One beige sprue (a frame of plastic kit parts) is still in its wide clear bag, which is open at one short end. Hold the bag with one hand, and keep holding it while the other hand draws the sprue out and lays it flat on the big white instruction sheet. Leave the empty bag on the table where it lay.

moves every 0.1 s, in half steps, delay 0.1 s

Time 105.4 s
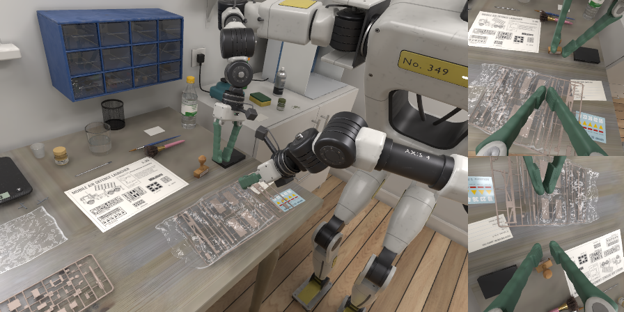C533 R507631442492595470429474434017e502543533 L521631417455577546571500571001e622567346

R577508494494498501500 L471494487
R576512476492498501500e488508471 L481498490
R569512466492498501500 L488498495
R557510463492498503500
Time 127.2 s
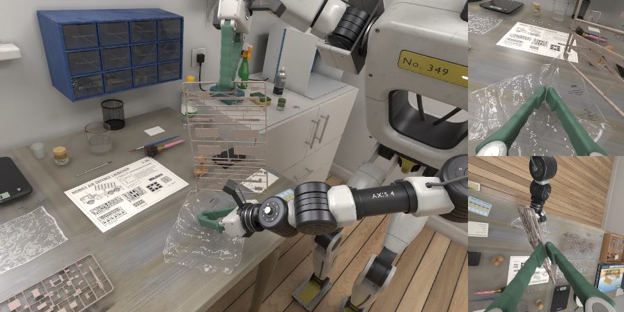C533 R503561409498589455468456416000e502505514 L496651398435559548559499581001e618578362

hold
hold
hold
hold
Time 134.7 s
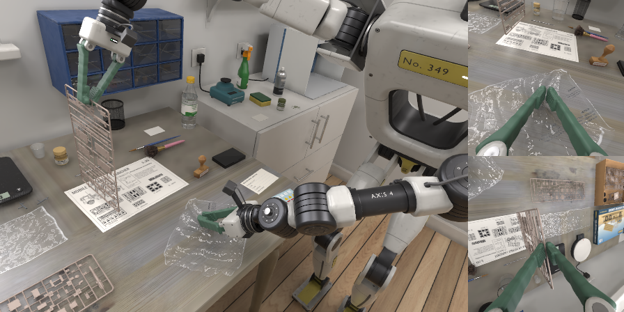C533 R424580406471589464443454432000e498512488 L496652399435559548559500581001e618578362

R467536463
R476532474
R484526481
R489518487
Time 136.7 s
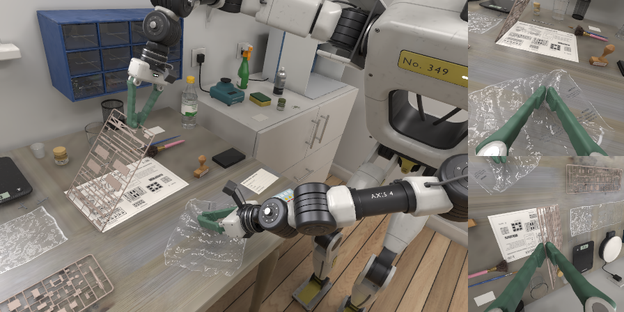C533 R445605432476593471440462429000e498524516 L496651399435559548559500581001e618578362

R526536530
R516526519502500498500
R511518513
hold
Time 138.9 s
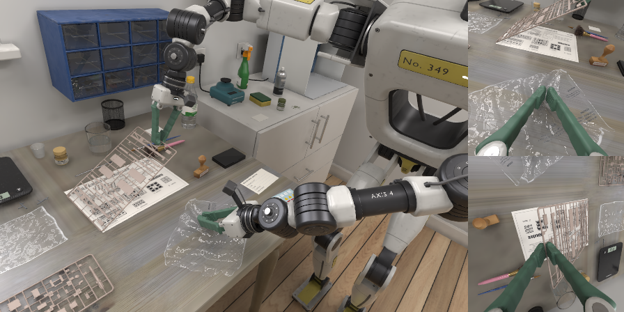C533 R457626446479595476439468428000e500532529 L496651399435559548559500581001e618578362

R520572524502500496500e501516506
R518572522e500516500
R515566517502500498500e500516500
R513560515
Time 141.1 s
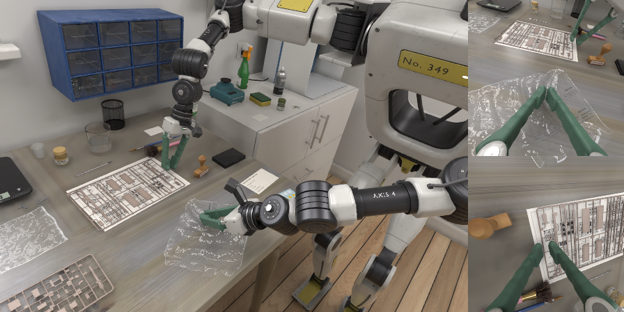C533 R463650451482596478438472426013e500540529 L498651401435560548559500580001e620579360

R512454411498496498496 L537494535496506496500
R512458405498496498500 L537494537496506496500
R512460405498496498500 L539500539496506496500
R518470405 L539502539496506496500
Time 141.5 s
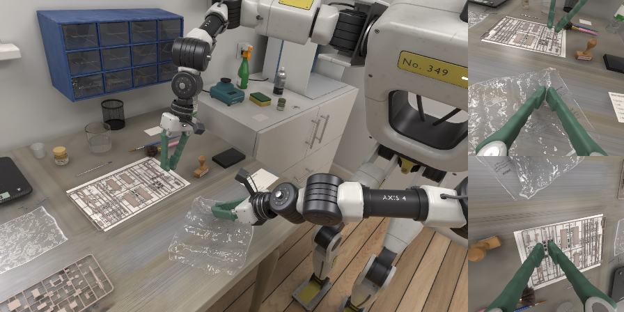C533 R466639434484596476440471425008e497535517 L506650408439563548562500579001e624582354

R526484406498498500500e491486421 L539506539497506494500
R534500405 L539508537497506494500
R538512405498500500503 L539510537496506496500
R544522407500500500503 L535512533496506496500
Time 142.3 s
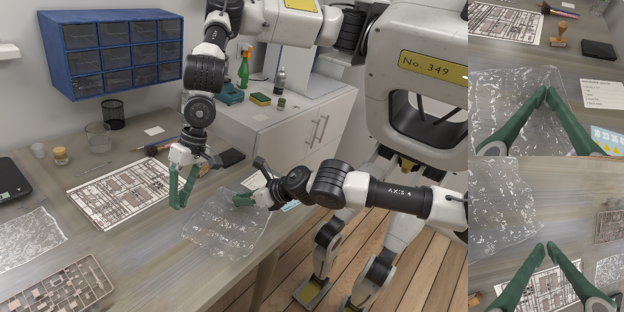C533 R480640393485596475441472424000e496537480 L520653423446569549567500574001e627584351

R540516411e525512416
R532512428e524512434
R522514456e518510457 L500502502
R510504477
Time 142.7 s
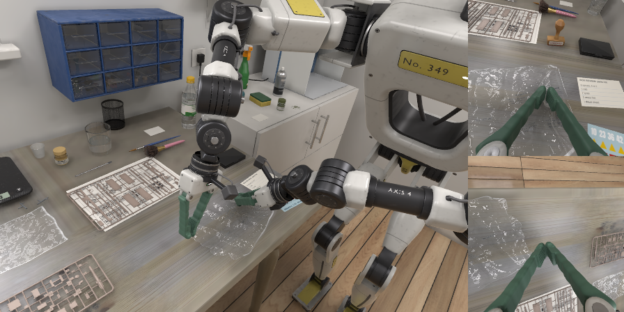C533 R489644375485596476441472424000e501539461 L521653424447569549568500573001e627584351

hold
hold
hold
hold
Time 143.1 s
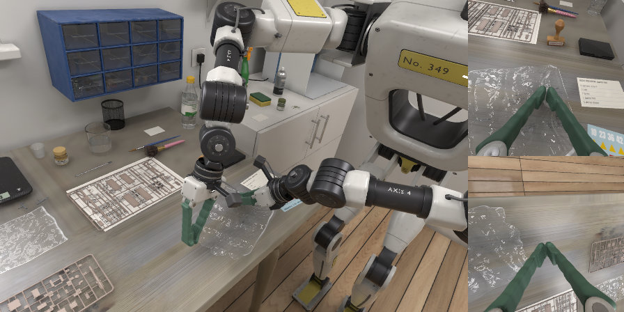C533 R490644372485596475441471424000e503540458 L521653424447569549568500573001e627584352

L500500500
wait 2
R498500500
hold
R500500500
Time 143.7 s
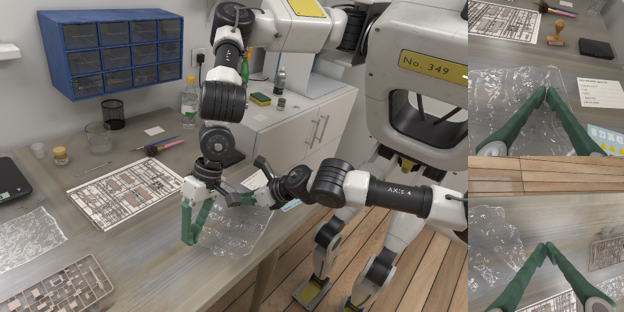C533 R490644372485596475441471425000e502540458 L521653424447569549568500573001e627584352

hold
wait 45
R509506509504500498500
R519512518510502495500
R530520529517504491500
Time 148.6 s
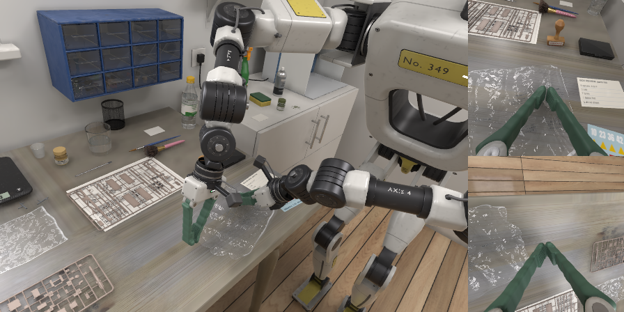C533 R492645374486596477441473424000e503540458 L521653424447569549568500573001e627584352

R537526535519506490500
R539532535517506491500
R534534531510502495500
R524530524
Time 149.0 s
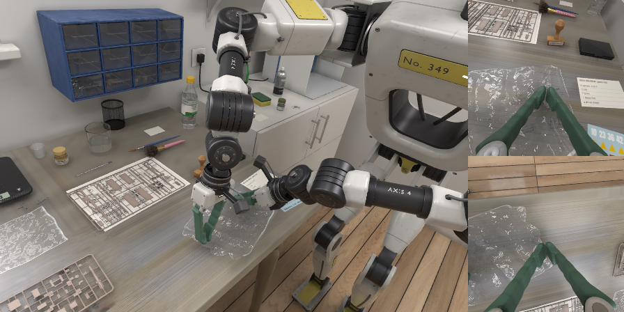C533 R499651380491599489437486424000e504542455 L521653424447569549568500573001e627584352

R517524517502500498500
R509514509
R502504502
hold
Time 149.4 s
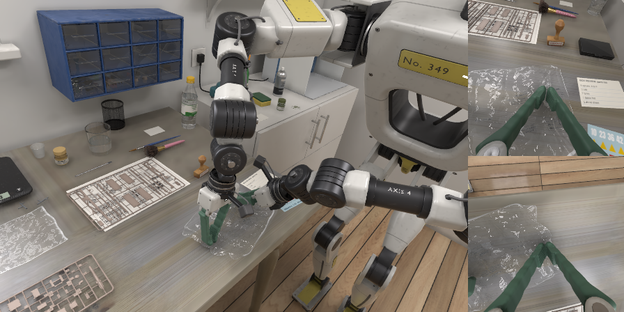C533 R502655384492599490437488424000e504545456 L521653424447569549568500573001e627584352

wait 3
R500500498
hold
R500500498
hold
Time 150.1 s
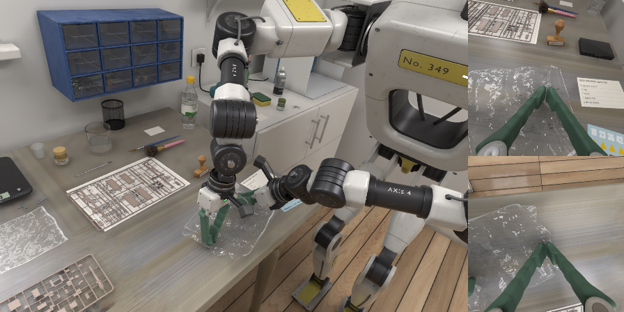C533 R502655383492599490437488424000e504545455 L521653424447569549568500573001e627584352

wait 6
R500502500
hold
R500502500
hold
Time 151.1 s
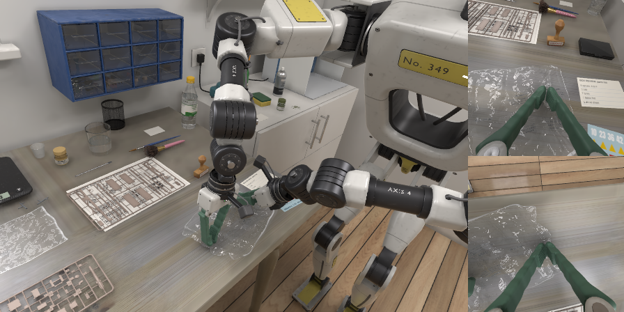C533 R502655383492599491437488424000e504545455 L521653424447569549568500573001e627584352

R500502500
R500502500
R500502500
R500502500
R500502500
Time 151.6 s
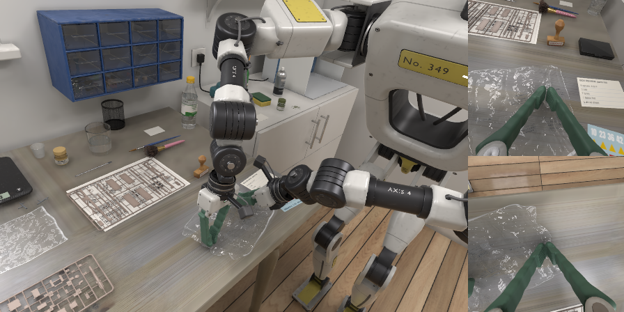C533 R502656383492599491437488424000e504545455 L521653424447569549568500573001e627584352

R500502500
R500502500
R500502500
R500502500
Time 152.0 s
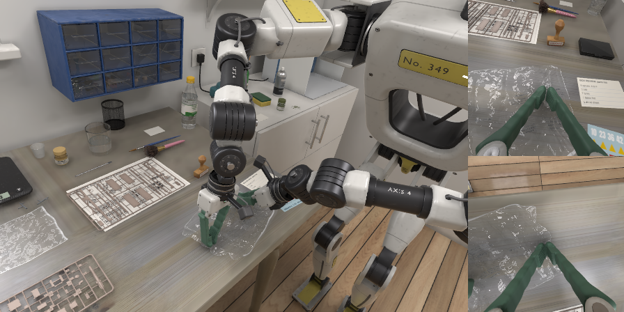C533 R502656383492599491437488424000e504546455 L521653424447569549568500573001e627584352

R500502500
R500502500
R500502500
R500502500
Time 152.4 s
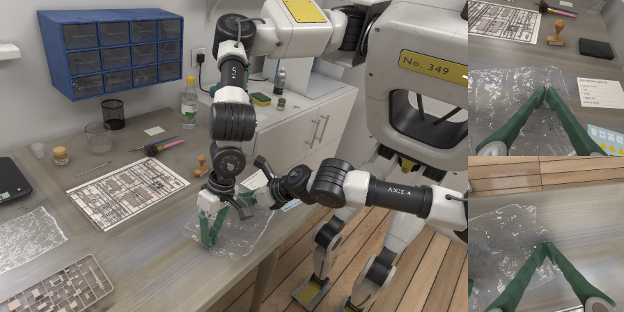C533 R502657383492599491437488424000e505546455 L521653424447569549568500573001e627584352

R500502500
hold
R500502500
hold
R500502500
R500502500
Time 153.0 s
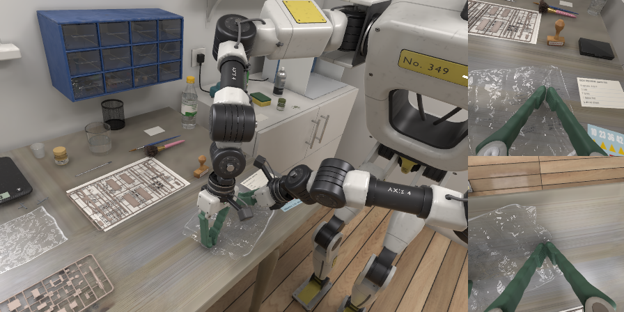C533 R502657383492599490437488424000e505546455 L521653424447569549568500573001e627584352

hold
R500504500
hold
R500500500
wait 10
R498502500 L498500498
R496502500 L494500496
R486502497 L491500493
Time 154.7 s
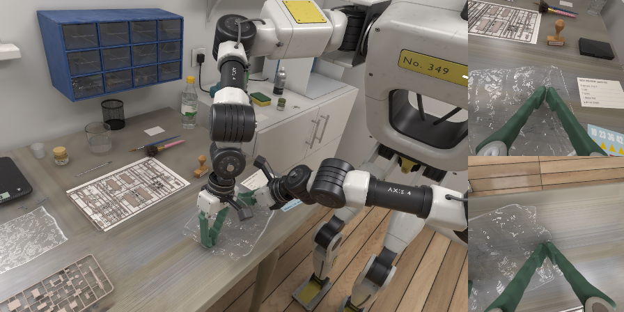C533 R502657383492599490437488424000e505546455 L521653424447569549568500573001e627584352

R475504492 L485500489502500502500
R467504487 L481500484
R461504485 L480500480502500502500
R457504484 L477500482502500502500
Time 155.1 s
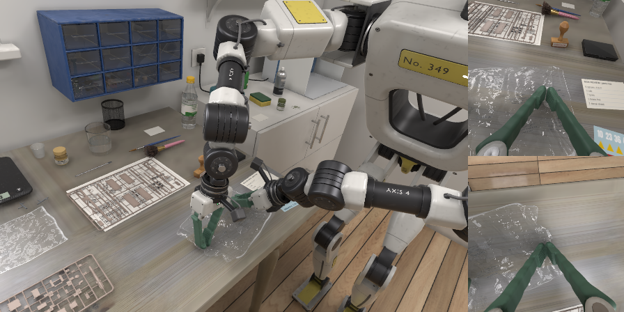C533 R497657382493599490437488424000e505547454 L518653421447569550568500573001e626583352

R457504486 L477500482504500502500
R457504486 L477500482
R457504484 L478502480502500502500
R457502484 L477502482502500504500
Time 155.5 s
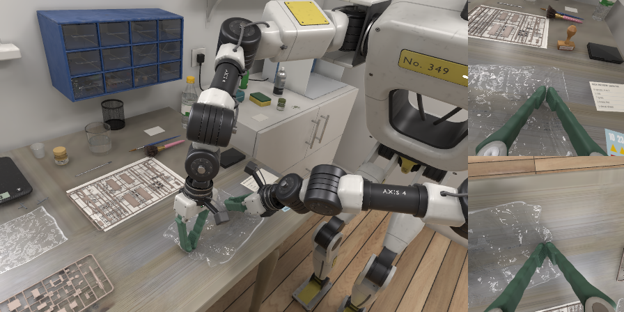C533 R488657378493599491437488424000e508547449 L513653417446567551568499573001e624581354

R457502484 L477500482
R457504484 L479500484502500502500
R459504486 L481500486
R467504489 L487502489
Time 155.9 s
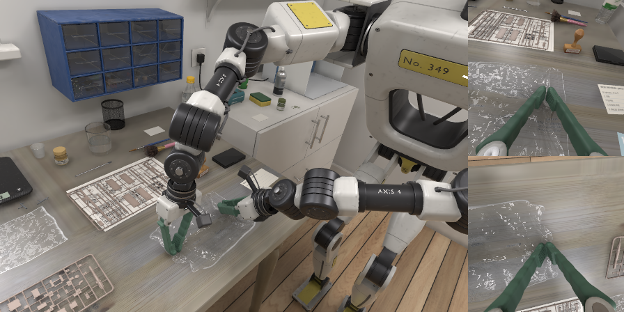C533 R479657375493599491437488424000e512549443 L509653413445565552568500573001e622580357

R477504492 L491500493
R488504495
hold
hold
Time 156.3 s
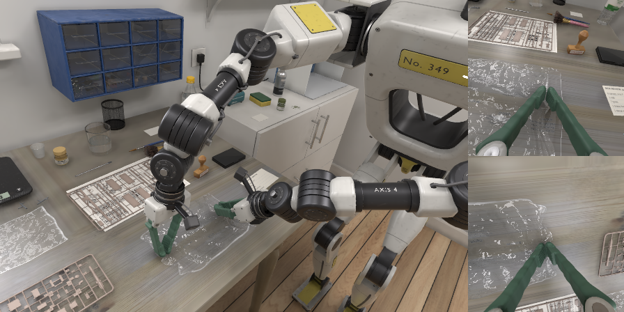C533 R474657373493599490437488424000e516551438 L507653412444565552568500573001e620579358

hold
hold
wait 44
L498500500502500500527
hold
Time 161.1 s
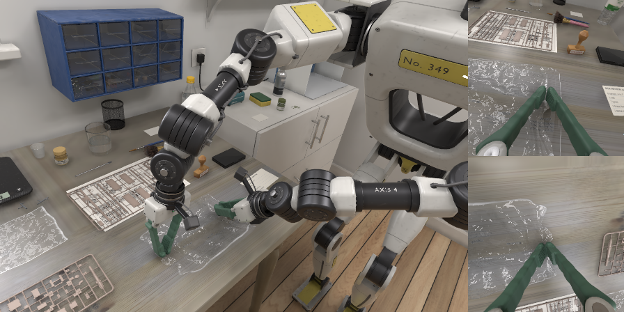C533 R474657373492599490437488424000e516551438 L507653412444565552568500573001e620579358

L500502500
hold
hold
hold
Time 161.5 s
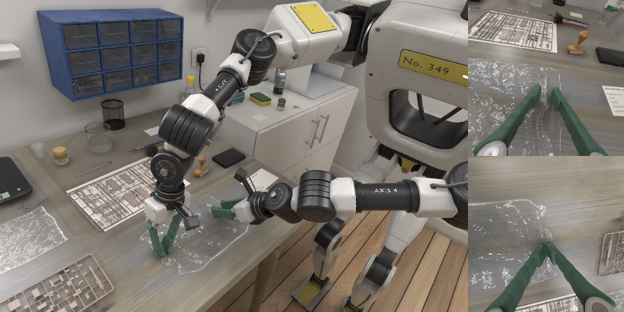C533 R474657373492599490437488424000e516551438 L507653412444564553568499573028e620579358

hold
hold
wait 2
L500500498
L504490494
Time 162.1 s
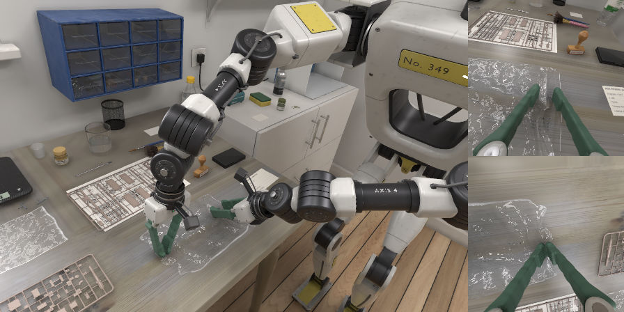C533 R474657373492599490437488424000e516551438 L507653412444564553568499573029e620579358

L513478489500500500506
L526462478
R500502500 L541448469500498500507
R500490500 L551438466500496500500
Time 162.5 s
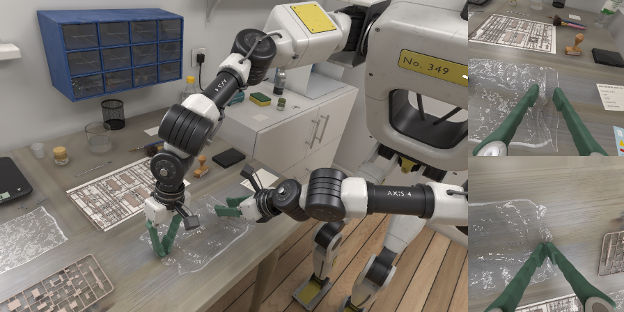C533 R474657373492599490437488424000e516551438 L511647409444564552568500573035e624578352

R500472504500502500510 L561438467
R499446516500502502506 L565438467498498498500
R499428534498502502510 L567440470498496498503
R495424554496502502500 L567440470500496498500
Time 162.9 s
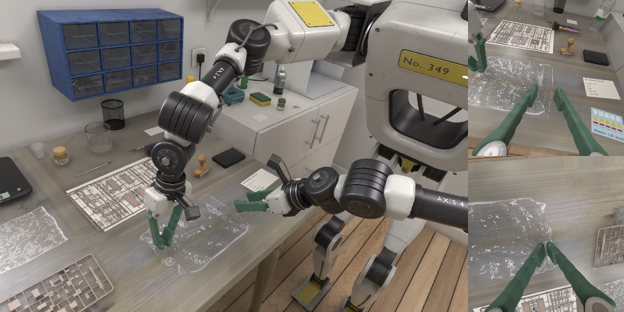C533 R474649375491599490436487424008e512546442 L524633401443565549565500576038e636576335

R492430572494502499510 L567442470500496498500
R491436580492504499500 L565442469500496498500
R491438584492504501509 L563444471500496496500
R495440586494504501500 L550454476
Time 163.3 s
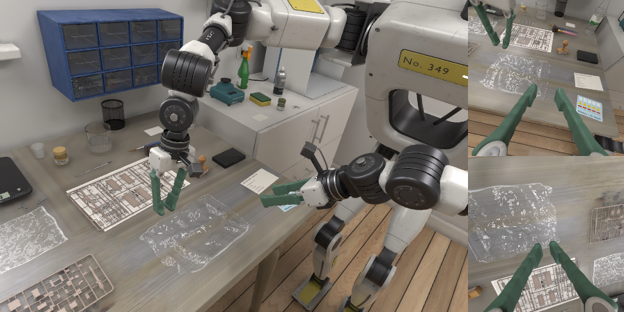C533 R472635390489598485434482427018e500536465 L538621395441566547562500578039e648573323

R497444588494502499508e481468611 L534468483500500498500
R500454592496500500500e489470609 L517484491
R502462597496500500507 L506494497
R504468599
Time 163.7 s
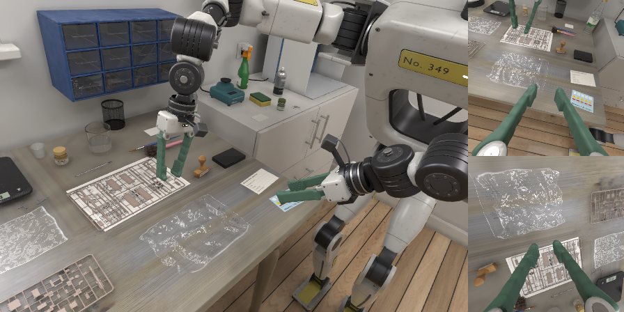C533 R472623410487597481434478428033e495529490 L545615391441567546561500579039e654569318

R506468597498500500503
R506474577498500500500
R503482554
R500492528
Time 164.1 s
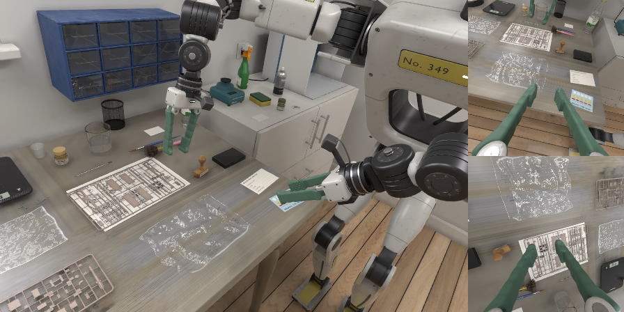C533 R473617428487597479434475429040e496528512 L545615392441567546562500579039e654569318

R499498508
R500500500
hold
hold
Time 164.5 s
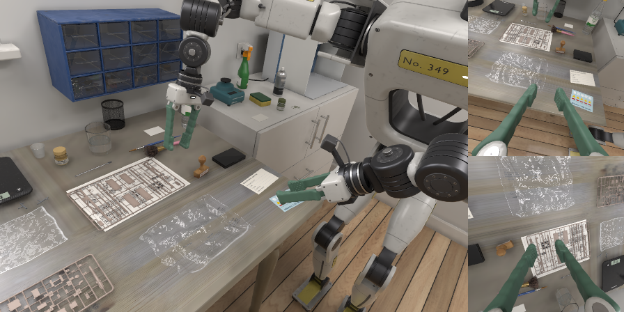C533 R473616430487597479434476429040e497528516 L545615391442567546562499579039e654569318

hold
R500502500
hold
hold
hold
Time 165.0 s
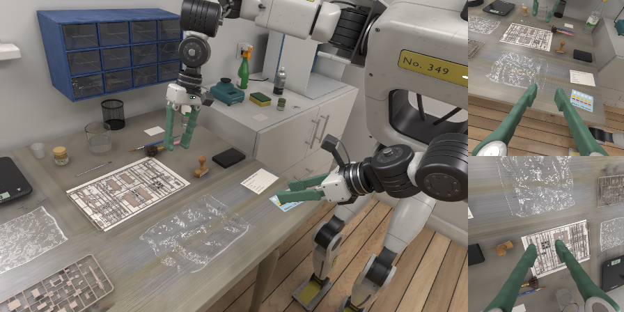C533 R473616430487597479434476429040e497528516 L545615391442567546562499579039e654569318

hold
hold
hold
hold
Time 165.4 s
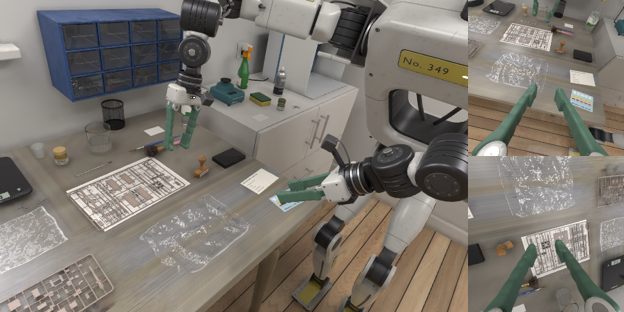C533 R473616430487597479434476429040e497528516 L545615391442567546562499579039e654569318

hold
hold
hold
hold
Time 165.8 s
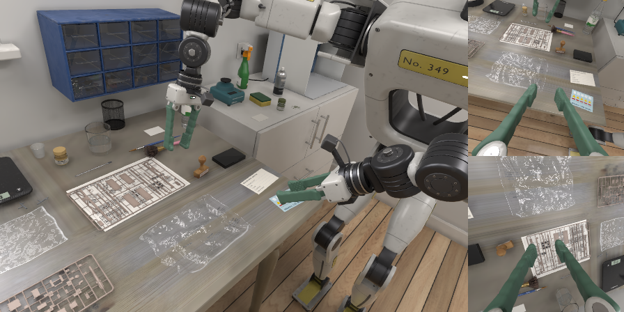C533 R473616430487597479434476429040e497528516 L545615391442567546562499579039e654569318

done
